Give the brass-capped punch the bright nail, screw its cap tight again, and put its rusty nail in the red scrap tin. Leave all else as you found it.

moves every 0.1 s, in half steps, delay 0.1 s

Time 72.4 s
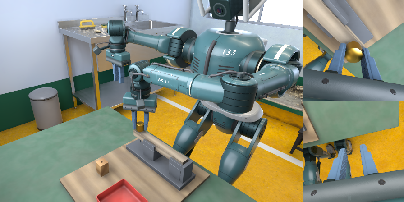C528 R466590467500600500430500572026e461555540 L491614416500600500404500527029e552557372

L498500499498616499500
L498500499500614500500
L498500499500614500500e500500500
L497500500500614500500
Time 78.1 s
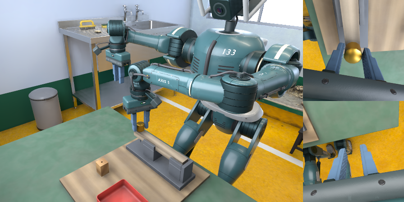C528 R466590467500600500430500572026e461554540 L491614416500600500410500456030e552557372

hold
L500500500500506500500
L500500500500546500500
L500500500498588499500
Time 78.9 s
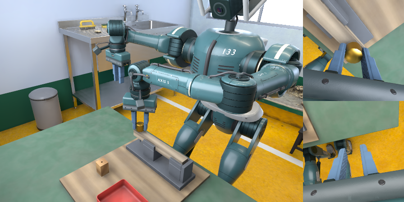C528 R466590467500600500430500572026e461554540 L491615416500600500404500527029e552557372

L500500500498616499500e499498502
L500500500498616499500
L500500500498616499500
L500500500500616500500e500498500
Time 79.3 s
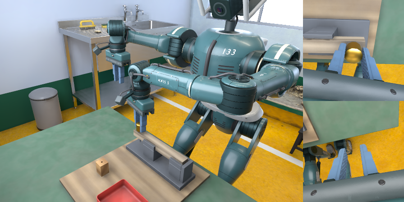C528 R466590467500600500430500572026e461554540 L491615416500600500455500590029e552558372

L500500500500614500500
L498500499500614500500
L500500500498614499500
L500500500498616499500e499498502
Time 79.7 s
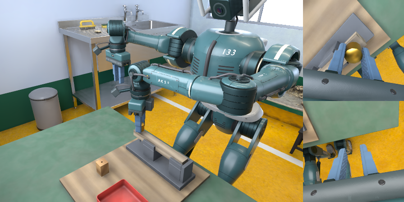C528 R466590467500600500430500572026e461555540 L491615416500600500536500593029e552558372

L500500500500614500500
L500500500500614500500
L500500500500614500500
L500500500500616500500e500496500
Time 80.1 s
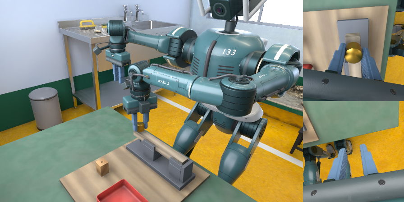C528 R466590467500600500430500572026e461554540 L491615416500600500593500536029e552559372

L500500500500614500500
L498500499500614500500
L500500500500616500500
L500500500500616500500e500498500
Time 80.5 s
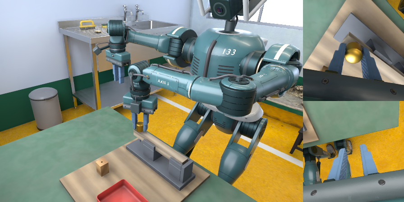C528 R466590467500600500430500572026e461554540 L491615416500600500590500456029e552559372

L500500500500616500500
L500500500500614500500
L500500500500614500500
L500500500500608500510e500498500
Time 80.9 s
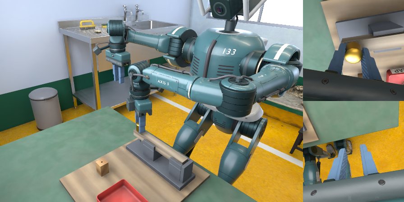C528 R466590467500600500430500572026e461554540 L491615416500600500527500404029e552559372

L500500500500568500507
L500500500500526500500
hold
hold
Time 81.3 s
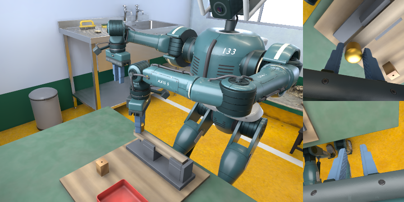C528 R466590467500600500430500572026e461554540 L491615416500600500476500403036e552559372

hold
L500500500500458500500
L500500500500414500500
L500500500500394500500e499498502
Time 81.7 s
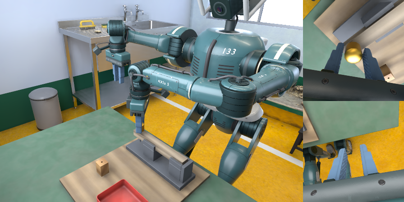C528 R466590467500600500430500572026e461554540 L491615416500600500496500400036e552559372

L500500500500394500500
L500500500499394502500
L500500500499394502500e500498500
L500500500500394500500
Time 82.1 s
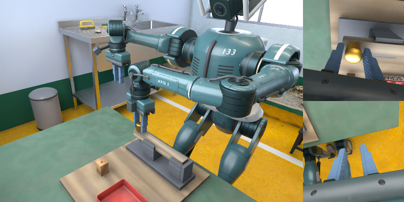C528 R466590467500600500430500572026e461554540 L491615416500600500567500425036e552559372

L500500500500394500500
L500500500500394500500e499498502
L500500500500394500500
L500500500502394501500e500492500
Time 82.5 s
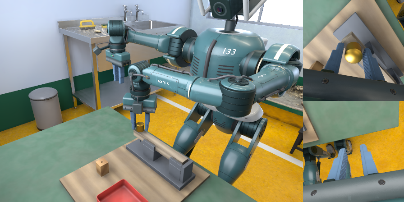C528 R466590467500600500430500572026e461554540 L491615416500600500600500493036e552559373

L500500500502394501500
L500498500500394500500
L500500500500394500500
L500500500500394500500
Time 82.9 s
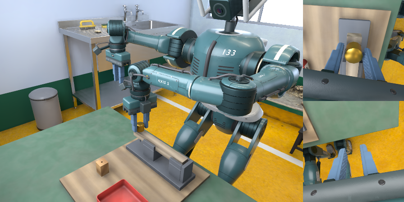C528 R466590467500600500430500572026e461555540 L491615416500600500577500564036e552558372

L500500500500394500500e500498500
L500500500500392500500
L500500500500394500500
L500500500500394500500e499492502
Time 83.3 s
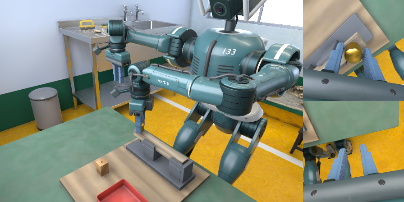C528 R466590467500600500430500572026e461554540 L491615416500600500510500600036e552558373

L498500499499394502500
L500500500499394502500
L500500500502394501500
L500500500502394501500
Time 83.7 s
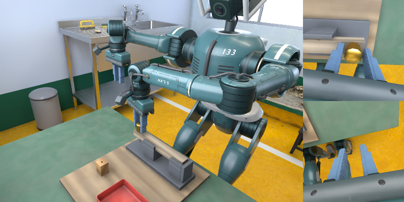C528 R466590467500600500430500572026e461554540 L491615416500600500438500578036e552557373

L500500500500394500500e499492502
L502500501500392500500
L500500500500400500500
L500502500500436500500
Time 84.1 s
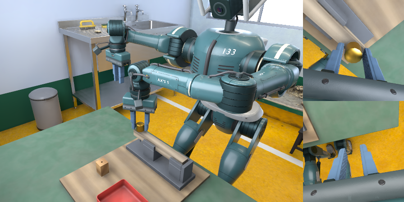C528 R466590467500600500430500572026e461554540 L491615416500600500401500513036e552557373

L500500500
hold
L500500500500500500464
hold
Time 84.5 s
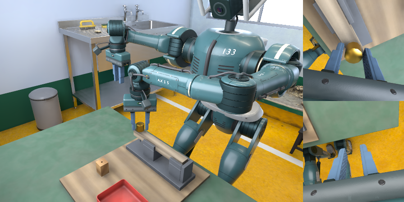C528 R466590467500600500430500572026e461554540 L491615416500600500400500494036e552557373

hold
hold
L500500500500508500500
L500500500500546500500
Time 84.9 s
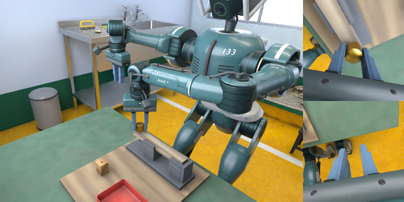C528 R466590467500600500430500572026e461554540 L491615416500600500400500495029e552557373

L500500500500588500500
L500500500500610500500e500496500
L500500500500612500500
L500500500500612500500
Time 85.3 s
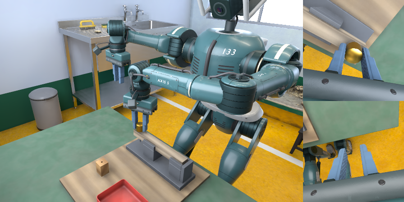C528 R466590467500600500430500572026e461554540 L491615416500600500416500554029e552557373

L500500500500614500500
L500500500500614500500
L500500500498614499500e499500502
L500500500498614499500
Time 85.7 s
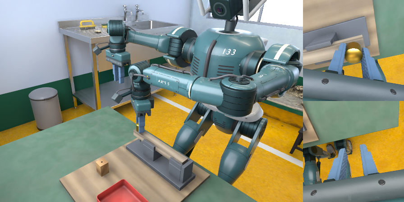C528 R466590467500600500430500572026e461554540 L491615416500600500482500598029e552559372

L500500500498614499500
L500500500501612498500e499496502
L500500500500612500500
L500500500498614499500
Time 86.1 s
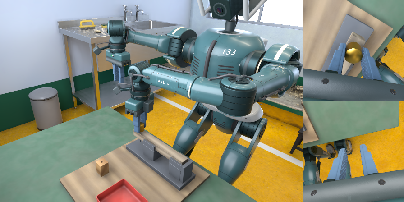C528 R466590467500600500430500572026e461554540 L491615416500600501560499580029e552558372

L500500500498616499500
L500500500500614500500e500496500
L498500499500612500500
L498500499500614500500
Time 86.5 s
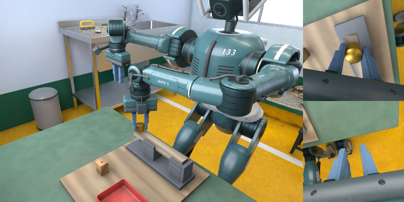C528 R466590467500600500430500572026e461554540 L491615416500600500599500510029e552559372

L500500500498614499500
L500500500500614500500
L500500500500614500500e500498500
L500500500500614500500
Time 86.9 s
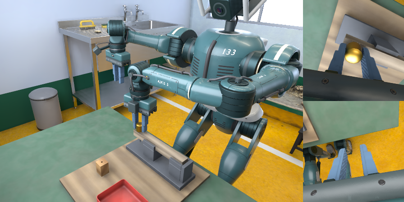C528 R466590467500600500430500572026e461554540 L491615416500600500575500434029e552559373

L500500500500610500500
L500500500500590500500
L500500500500566500500e500498500
L500500500500554500500
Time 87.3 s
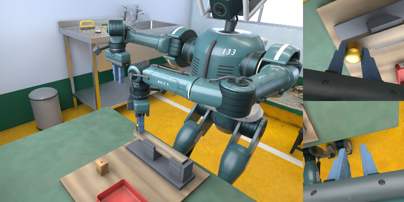C528 R466590467500600500430500572026e461554540 L491615416500600500514500401029e552560373

L500500500500550500500
L500500500500532500500
hold
hold
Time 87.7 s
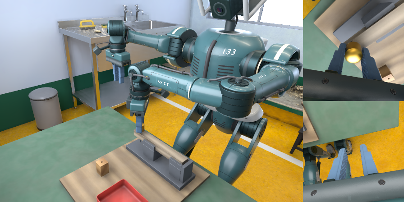C528 R466590467500600500430500572026e461554540 L491615416500600500486500401029e552560373

L500500497500504500513
hold
hold
hold
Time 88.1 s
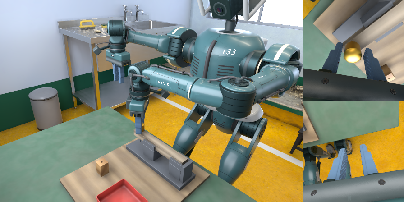C528 R466590467500600500430500572026e461554540 L491615415500600500485500401042e552560372

L499496502
L502476501
L503450500500500500510
L515426494e512456491
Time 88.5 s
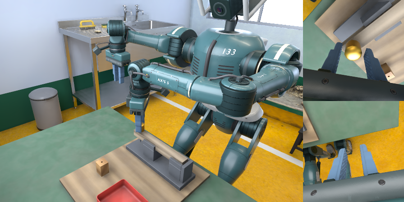C528 R466590467500600500430500572026e461554540 L491612416500600500485500401042e552559372

L532416487500500500517
L560426477
L581444468500500500507
L593456462
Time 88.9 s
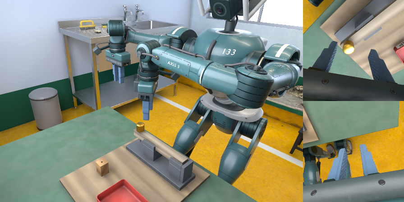C528 R466590467500600500430500572026e461554540 L500596412500600500485500401064e557550368

L592460464500498500503
L574468470e562482464
L551478478500500497500
L527490490
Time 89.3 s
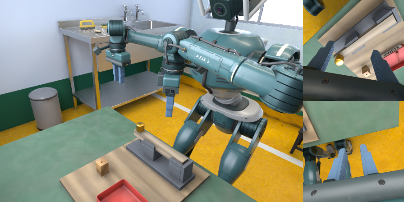C528 R466590467500600500430500572026e461554540 L517588405499600500486500401070e572547358

hold
hold
hold
hold
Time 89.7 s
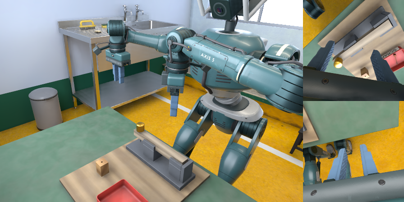C528 R466590467500600500430500572026e461554540 L519588405500600500485500401070e575546356

hold
hold
hold
hold
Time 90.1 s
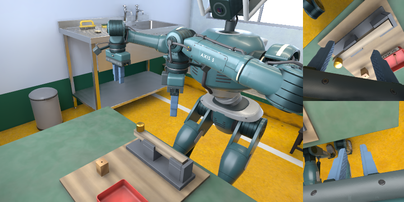C528 R466590467500600500430500572026e461554540 L519588405500600500485500401070e575546356

hold
hold
hold
hold
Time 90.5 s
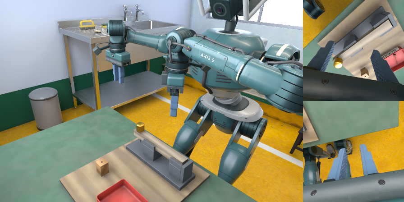C528 R466590467500600500430500572026e461554540 L519588405500600500485500401070e575546356

done
